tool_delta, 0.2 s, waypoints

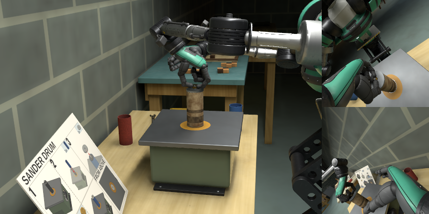R 88 296 1524, 2 18 -98, -100 1 -2, 96, tips 15 -12 123, 21 106 124, 4 106 125, -13 107 122, -28 104 102. L 97 345 1282, 0 100 -1, -98 1 21, 2, tips 18 -34 105, 19 -58 108, 6 -44 72, -10 -40 64, -21 -40 57. Base. Camera 633, -1 30 95, 100 4 0

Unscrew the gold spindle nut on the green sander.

R500500500t500500500i500500500m500500500r500500500l500500500 L501501500500500474498t500492497i501510495m500500497r500500497l501499498 B500500500
